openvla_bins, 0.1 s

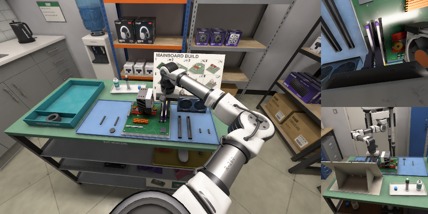R 32 8 697, -2 73 68, -100 -8 5, 6. Base. Head -11 43. Camera 538, 0 -73 -68

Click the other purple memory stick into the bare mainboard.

128 128 128 128 128 128 0 128 128 128 128 128
